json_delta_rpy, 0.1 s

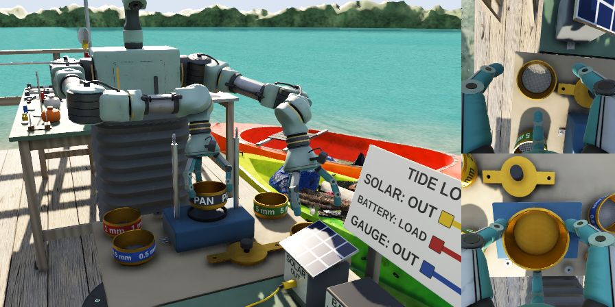R 490 92 131, 30 -1 -95, -48 -87 -14, 100, tips 0 -63 147, 50 26 147, -49 25 147. L 663 308 120, 38 3 -93, 54 -82 19, 122, tips 0 70 147, 60 -35 147, -60 -34 147. Base. Camera 1502 -247 579, -88 36 -31, 38 93 0

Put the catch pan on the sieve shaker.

{"right": {"grip": 0.60, "thumb": {"thumb_x": 0.0, "thumb_y": 1.6, "thumb_z": -0.9}, "index": {"index_x": 1.3, "index_y": 0.1, "index_z": 0.9}}}
